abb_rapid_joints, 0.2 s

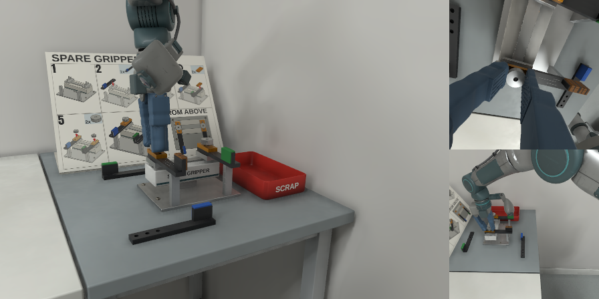R joints 28 65 57 -4 63 -125, 647 -343 101, -11 -1 -99, -98 -16 11, 23. Torso joints 301. Base. Camera -23 -195 280, 89 -38 -26, -39 -92 3
MoveAbsJ [27.9,64.8,57.0,-4.0,63.2,-125.4], vmax, fine, tool0;
g_MoveTo 23.5;
Set_torso [301.5];
Set_base [0.0,0.0,0.0];

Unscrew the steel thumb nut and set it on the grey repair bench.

MoveAbsJ [27.3,63.4,59.9,-7.2,59.0,-150.3], vmax, fine, tool0;
g_MoveTo 0.0;
Set_base [0.1,0.0,0.0];
